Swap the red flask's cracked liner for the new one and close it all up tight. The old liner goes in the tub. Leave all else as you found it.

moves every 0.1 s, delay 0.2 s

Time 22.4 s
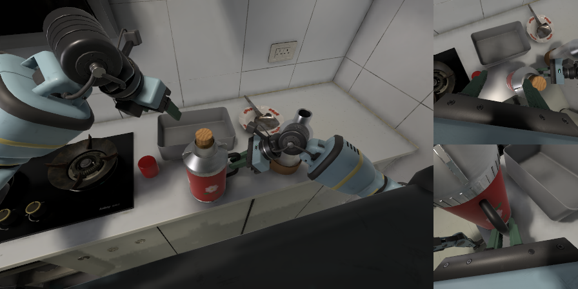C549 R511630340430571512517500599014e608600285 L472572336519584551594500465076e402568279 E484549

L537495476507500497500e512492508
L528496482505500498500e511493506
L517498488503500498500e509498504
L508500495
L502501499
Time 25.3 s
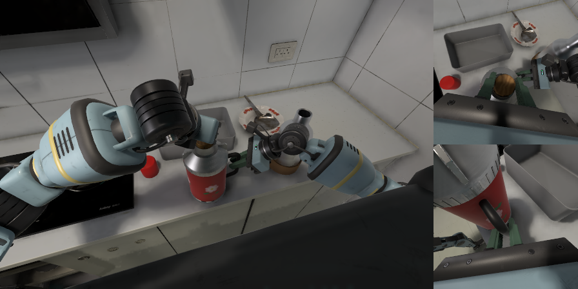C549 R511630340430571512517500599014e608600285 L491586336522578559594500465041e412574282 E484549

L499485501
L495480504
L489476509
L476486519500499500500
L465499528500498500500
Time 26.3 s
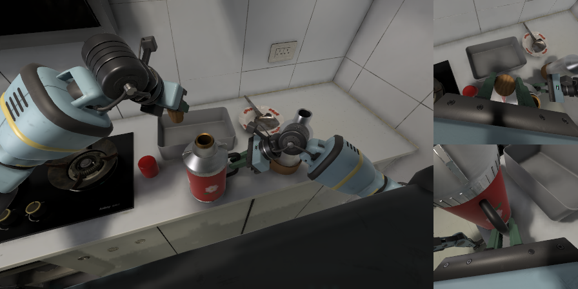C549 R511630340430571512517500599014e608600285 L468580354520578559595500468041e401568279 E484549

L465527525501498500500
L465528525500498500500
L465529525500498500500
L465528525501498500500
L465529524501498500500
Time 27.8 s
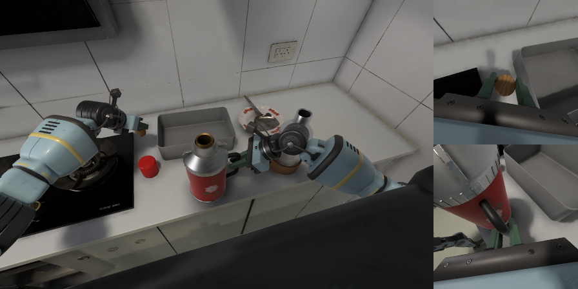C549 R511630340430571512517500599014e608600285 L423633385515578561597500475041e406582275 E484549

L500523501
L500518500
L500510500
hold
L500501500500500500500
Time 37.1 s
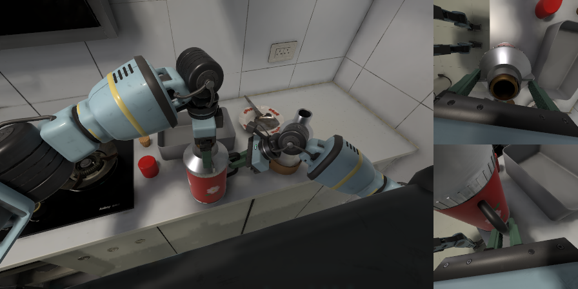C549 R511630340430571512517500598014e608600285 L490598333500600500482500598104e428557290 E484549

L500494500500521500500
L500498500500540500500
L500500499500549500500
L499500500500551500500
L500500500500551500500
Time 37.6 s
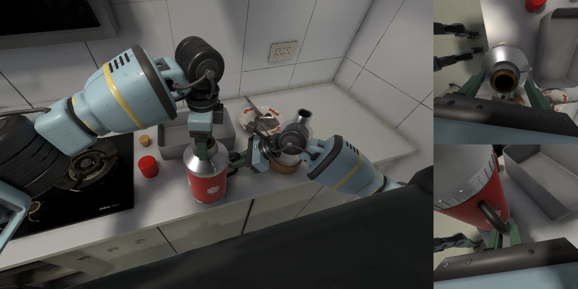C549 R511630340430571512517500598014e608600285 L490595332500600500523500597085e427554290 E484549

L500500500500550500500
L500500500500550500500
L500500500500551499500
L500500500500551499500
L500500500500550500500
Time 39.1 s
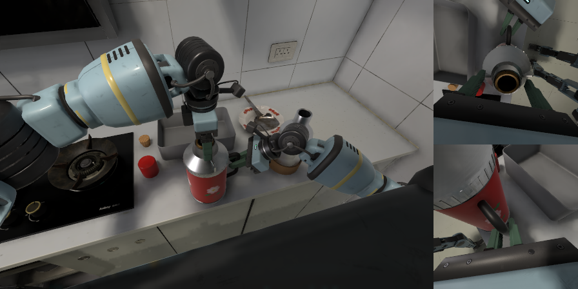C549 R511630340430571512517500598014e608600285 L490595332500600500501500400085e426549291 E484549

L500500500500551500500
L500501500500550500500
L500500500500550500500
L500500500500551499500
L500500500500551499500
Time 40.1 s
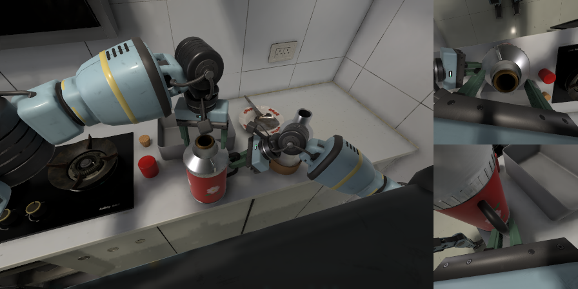C549 R511630340430571512517500598014e608600285 L490595332500600500401500512085e426547291 E484549

L500501498
L501503496500500500460
L500503497500500500460
L500501499500500500460
L500500500500500500460
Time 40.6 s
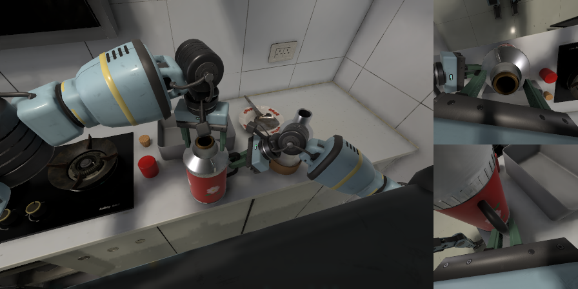C549 R511630340430571512517500598014e608600285 L490596331500600500401500513065e425548291 E484549

L500500500500500500490
L500500500500500500490
L500500500500496500490
L500499500500478500500
L500499500500459501500
L500499500500451501500
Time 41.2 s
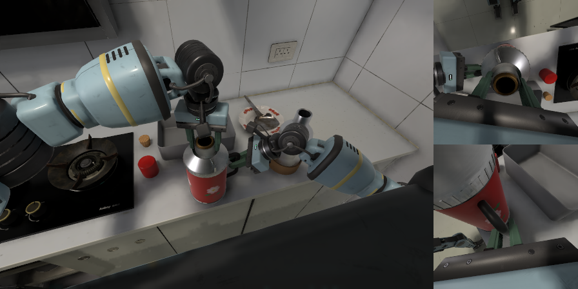C549 R511630340430571512517500598014e608600285 L490596331500600500400500498054e425548291 E484549

L500499500499450501500
L499499500499450501500e502505500
L499499500499449501500
L499499499499449501500
L499499499499449501500
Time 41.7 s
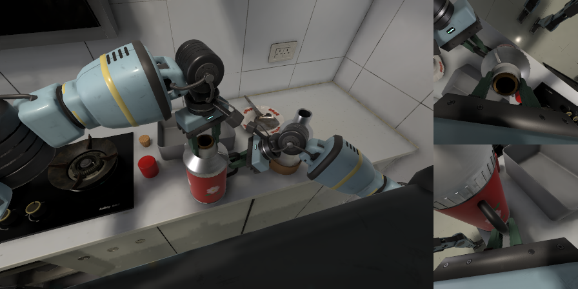C549 R511630340430571512517500598014e608600285 L491596332501600501435501424054e426549291 E484549

L499499499499449500500
L499499499499449500500
L499499499498449500500
R501501500 L499499499498449500500
L499499498498450500500
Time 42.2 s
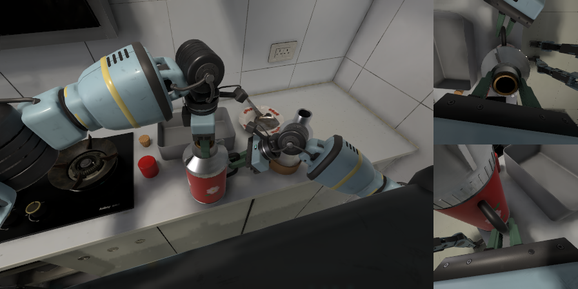C549 R511630340430571512517500599014e608600285 L491596332500600501526501403054e426550291 E484549

L499499498498450500500
L499499498498449500500
L500499498499449499500
L500498498499450499500
L501499498499449499500
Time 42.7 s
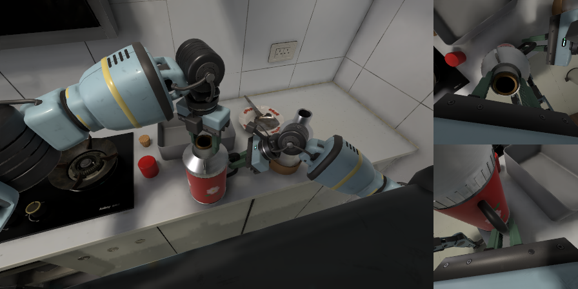C549 R511630340430571512517500599014e608600285 L490595332499600501594501467054e426551291 E484549

L501499498499449499500e501507500
L501498498499450499500
L501498498499450499500
L502498498499449499500e499495500
L502498499499449499500
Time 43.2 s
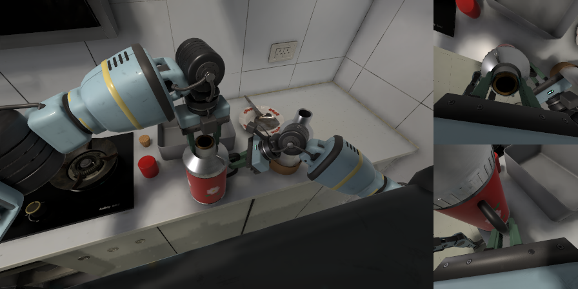C549 R511630340430570512517500599014e608600285 L490595331499600501575500566054e427553290 E484549

L502499499500450499500
L501499499500450499500
L501498500500453499500
L501495500500470499500
L501491500
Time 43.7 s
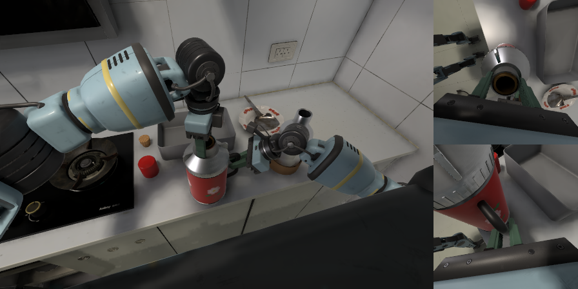C549 R511630340430570512517500599014e608600285 L490595331499600500499500600054e427553291 E484549

L500485500
L500481500
L500484500e501485501
L500489501e500485500
L500494501
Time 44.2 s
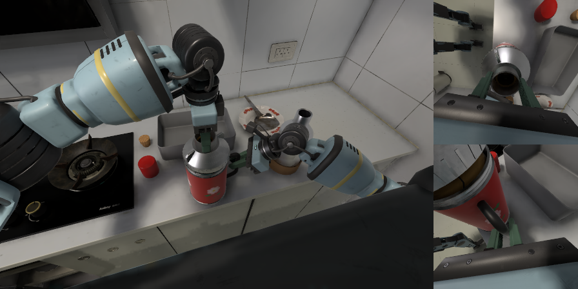C549 R511630340430571512517500599014e608600285 L491588331500600500482500598054e427548291 E484549

hold
hold
hold
hold
R501500500501500500520 L500494500500503500500
L500487500500507500500e500485500
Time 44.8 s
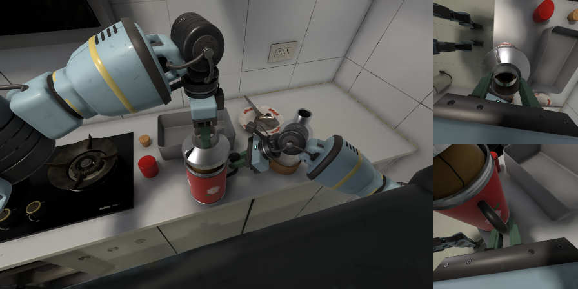C549 R511630340430571512517500599014e608600285 L490586332500600500482500598054e427546291 E484549

R506494499 L500479500500512500500e500476499
R512487498 L498474500500516500500e500473498
R520478496 L490476498500517500500e492475496
R524471495499500500540 L480483495500517500500e482484495
R517462497499503500540 L468492493500518500500
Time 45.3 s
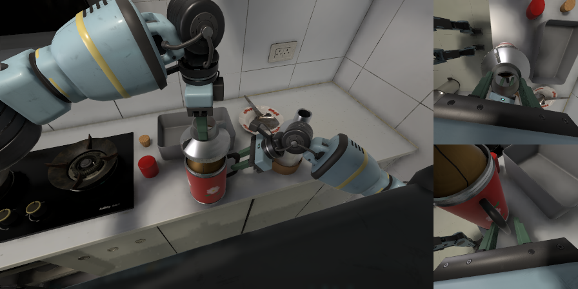C549 R515627340430571512517500599034e613597284 L490576332500600500503500600054e425535290 E484549

R506456498500506500532e508487506 L458500492499518500500e461497489
R498451500500508499500 L453506491499517500500e457495485
R493449500499509499500 L455509490500517500500
R490448499500509499500 L462514491500518500500
R487454497499509499500 L468522493499518500500
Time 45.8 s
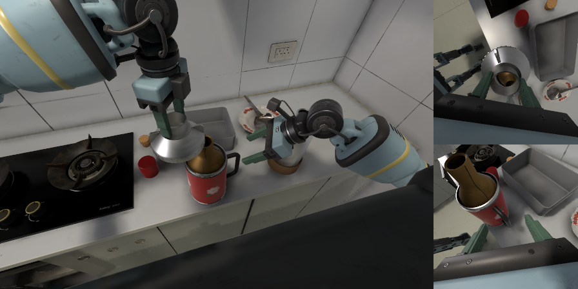C549 R520603338433571519527500596080e617588288 L469574327500600500536500593054e405533283 E484549

R479463492499509499500 L475529496500518500500
R471473487500509499500 L481535497500517500500
R464483482500509499500 L487542497500517500500
R462490479499509499500 L492546498500518500500
R469495482499507499500 L495549499500518500500
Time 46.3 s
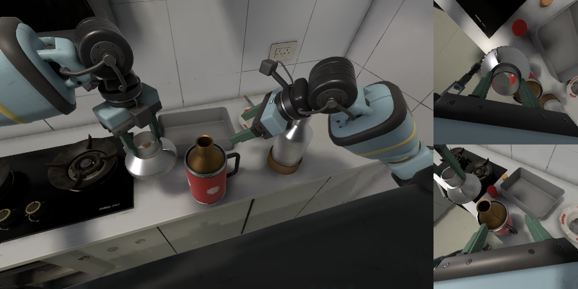C549 R509583334439573530543500590080e602586304 L455590324500600500565500576054e393544277 E484549

R480497489500504500500 L496549499500517500500
R491499495500502500500 L496549499501517500500
L495548499501517499500
R500500499 L495546499500515499500
L497542499500513500500
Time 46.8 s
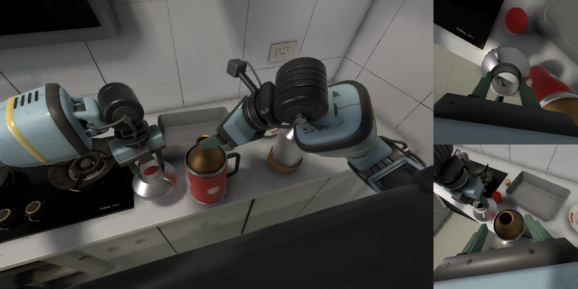C549 R497580327443574535552500586080e589587310 L451620323500600500588500547054e391558275 E484549

L499534499500508500500
L500527499500503500500
L500521500
L500517500
L500509500
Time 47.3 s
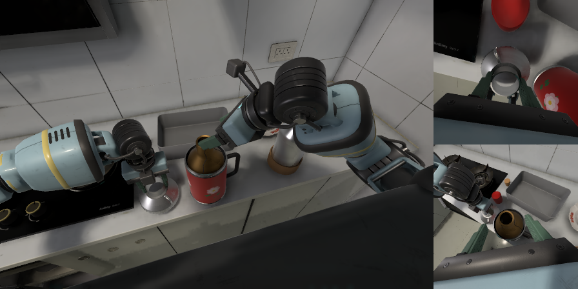C549 R497580327442574535552500586080e589587310 L450637323500600499594500535054e393567274 E484549

hold
hold
R498510501
R495519502
R492523504
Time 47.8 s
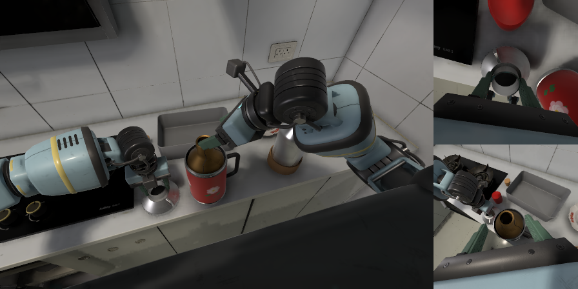C549 R497581327442574535552500586080e589588309 L450640323500600500594500535054e394568274 E484549

R489523505
R486523507
R486521508
R489516507
R493511504
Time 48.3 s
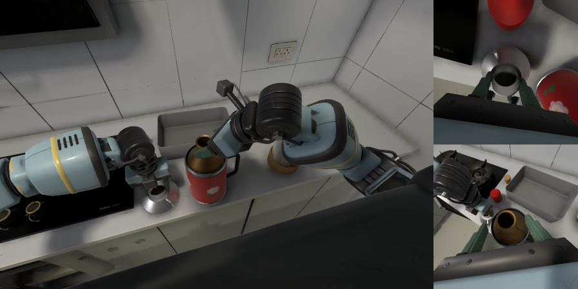C549 R491594330442574535551500586080e587594306 L450640323500600500594500535054e394568274 E484549

R497505502
R499501501
hold
R500500500500500500460
R500500500500500500460
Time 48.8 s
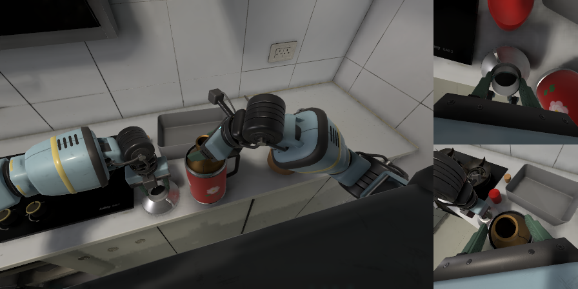C549 R488598331442574535552500586080e586595305 L450640323500600500594500535054e394568274 E484549

R500500500500500500460
R500500501500500500460
R500500500500500500460
R500500500500500500490
R499500500500500500490
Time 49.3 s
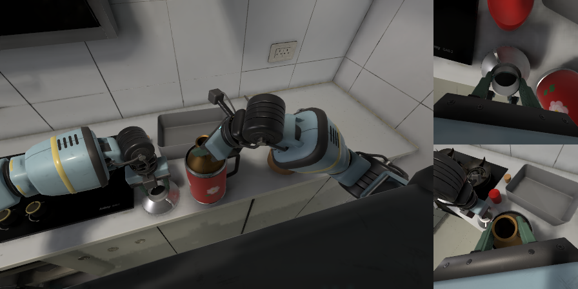C549 R488598331442574535551500586046e586595305 L450640323500600500594500535054e394568274 E484549

R499500500500500500490
hold
R500500500
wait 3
R500492500
R500483500
R499467500
R499455500
R500449500
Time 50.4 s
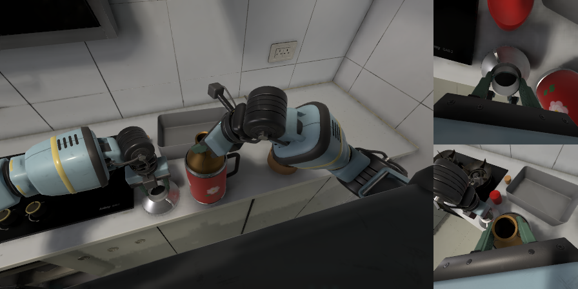C549 R488588331443574534551500586046e584592309 L450640323500600500594500535054e394568274 E484549

R500449500
R500449500
R499449500e490460520
R499450501e499451518
R499453503501502501500e501451514
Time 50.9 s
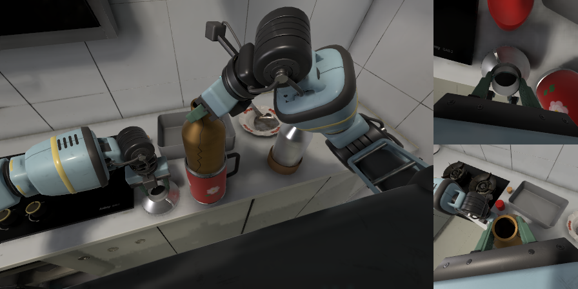C549 R488560331443574534551500586046e575574320 L450640323500600500594500535054e394568274 E484549

R497465510500506501500e499461509
R493480519499510502500e497472505
R490491526498514502500e493483504
R490497530498517502500
R489500531498517502500
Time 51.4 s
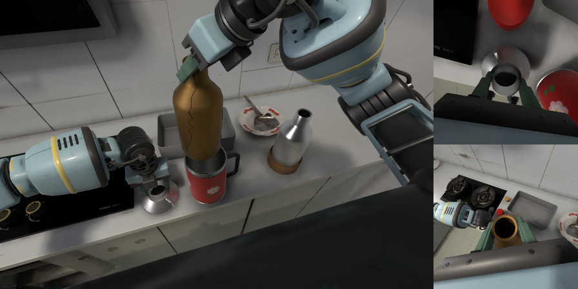C549 R485547339446574541563503577046e573555325 L450640323500600500594500535054e394568274 E484549

R489500531498517502500
R490501531498518502500
R491503529498518502500
R492506527498517503500
R493509525498517503500
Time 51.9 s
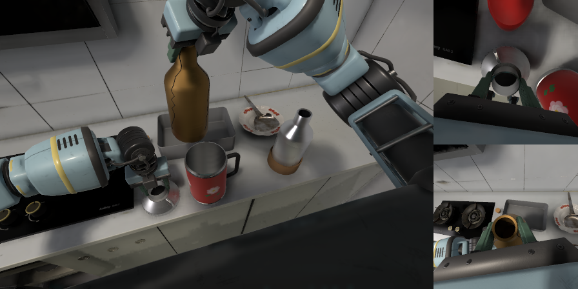C549 R480548356460574554585508552046e564552326 L450640323500600500594500535054e394568274 E484549

R493513523498517502500
R493516521498517502500
R495519520497517502500e488498499
R496522518497517502500e490497499
R497524516498517503500e489500499
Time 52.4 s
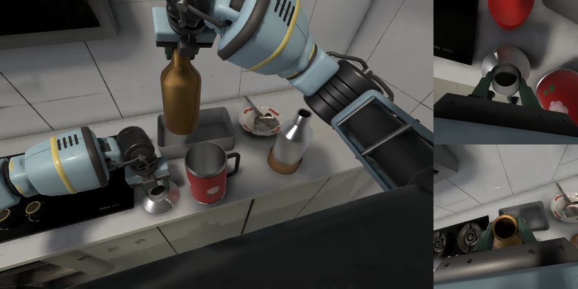C549 R476557370478575562597514518045e556552326 L450640323500600500594500535054e394568274 E484549

R497528515498517503500e490500499
R497527514498517502500e487501499
R498525513498516502500e484504498
R498521510498513502500e487504498
R499512506499508501500e492499499
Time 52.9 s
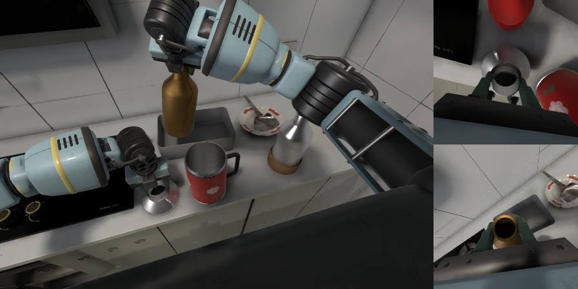C549 R474571378493577564598518488046e549553325 L450640323500600500594500535054e394568274 E484549

R500506502499504500500e496499499
R500501500e499499500
hold
R500500500500500501500
hold
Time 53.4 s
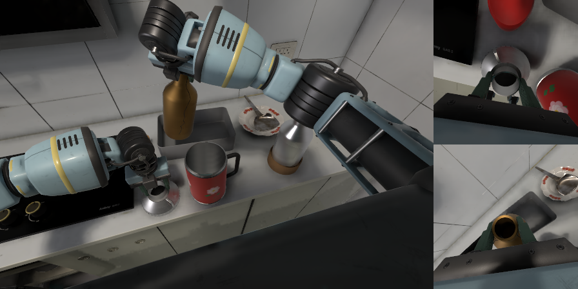C549 R474575379498578563596518480046e546553325 L450640323500600500594500535054e394568274 E484549

hold
hold
R496499506
R492499515
R486499525
R483500532500501501500
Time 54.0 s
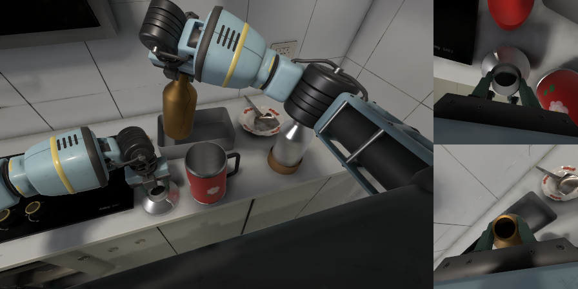C549 R473575381498578563596519480045e544552324 L450640323500600500594500535054e393568274 E484549

R489505527498505502500
R498513518497508503500
R507519509496512505500
R512524504495514506500
R514526502494515506500
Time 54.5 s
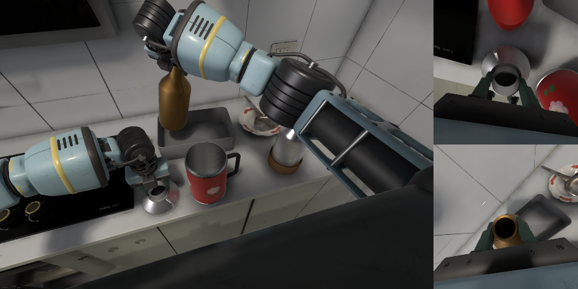C549 R468579394501580560593521470046e532550321 L450640323500600500594500535054e394568274 E484549

R514526501494516506500
R514524501493515506500
R515523501493514507500
R516520501493514508500
R517518502492513508500
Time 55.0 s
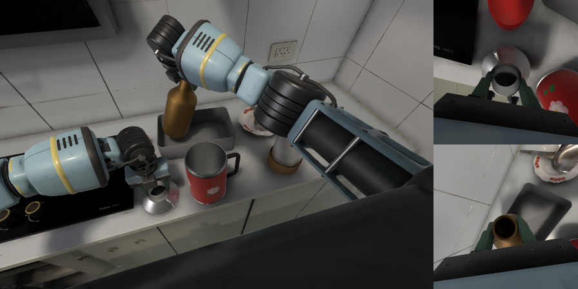C549 R476593396507587549578526442046e531555320 L450640323500600500594500535054e394568274 E484549

R519516503493511508500
R521515503495509509500
R524515504497507510500
R525514505499505510500
R526516506501505508500
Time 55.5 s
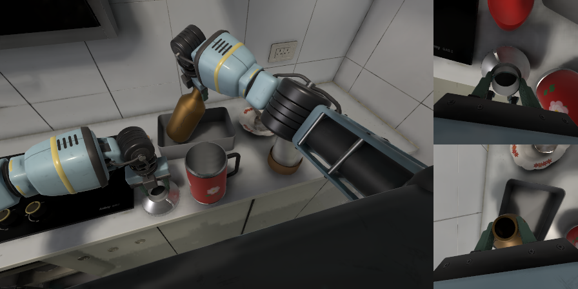C549 R487603397503593537559528424046e541561322 L450640323500600500594500535054e394568274 E484549

R525518506502506506500
R522522505501506505500
R518526504500507505500
R513528502500507505500
R508533501500507504500
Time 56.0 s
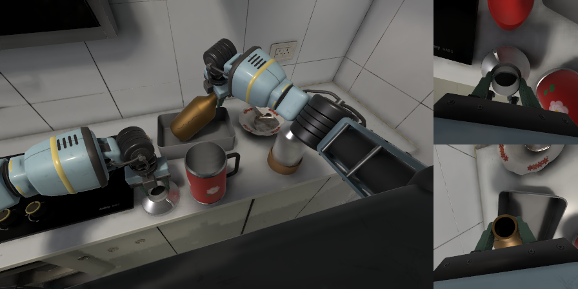C549 R500612401492592539545538419045e556571322 L450640323500600500594500535054e393568274 E484549

R503534500499507503500
R499534500498507503500
R497532499498506502500
R496530499499505502500
R496527499500504502500
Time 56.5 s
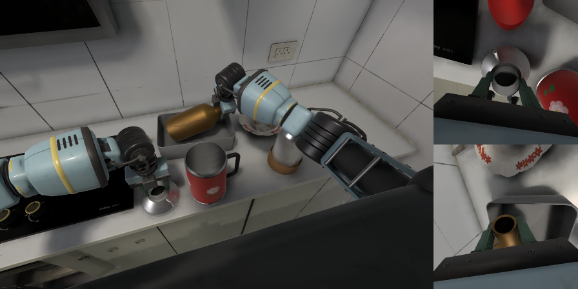C549 R503629401488591539528541413045e557579319 L450640323500600500594500535054e393568274 E484549

R497524499500503502500
R497521499500503502500
R498517499500503501500
R499508500
hold
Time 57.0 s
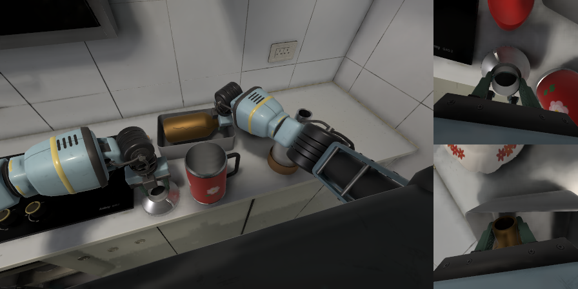C549 R501643400486591539518541411045e553583317 L450640323500600500594500535054e393568274 E484549

hold
R500502500500500499522
hold
hold
hold
